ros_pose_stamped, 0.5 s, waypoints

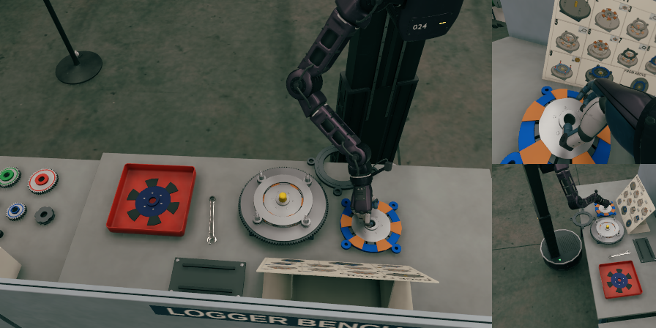R 442 -196 911, 22 38 -90, 87 -50 0, 31, tips 13 9 91, 13 69 91, 5 37 62, -8 34 55, -18 33 50. Base. Camera 1072 -592 2170, -58 3 -81, 16 98 -7
pose: {position: {x: 0.4422, y: -0.1963, z: 0.9107}, orientation: {x: -0.844, y: -0.487, z: -0.195, w: 0.114}}
gripper: {position: 0.0313}
thumb: {thumb_x: 0.0128, thumb_y: 0.0092, thumb_z: 0.0913}
index: {index_x: 0.0132, index_y: 0.0694, index_z: 0.0913}
middle: {middle_x: 0.0052, middle_y: 0.0368, middle_z: 0.0620}
ring: {ring_x: -0.0083, ring_y: 0.0336, ring_z: 0.0552}
little: {little_x: -0.0181, little_y: 0.0328, little_z: 0.0503}
base: {forward: 0.0000, left: 0.0000, turn_left: 0.000}

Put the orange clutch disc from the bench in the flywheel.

pose: {position: {x: 0.4455, y: -0.1955, z: 0.8659}, orientation: {x: -0.844, y: -0.487, z: -0.195, w: 0.114}}
gripper: {position: 0.0310}
thumb: {thumb_x: 0.0127, thumb_y: 0.0090, thumb_z: 0.0912}
index: {index_x: 0.0131, index_y: 0.0695, index_z: 0.0912}
middle: {middle_x: 0.0047, middle_y: 0.0367, middle_z: 0.0622}
ring: {ring_x: -0.0084, ring_y: 0.0331, ring_z: 0.0552}
little: {little_x: -0.0176, little_y: 0.0328, little_z: 0.0507}
base: {forward: 0.0000, left: -0.0001, turn_left: 0.000}
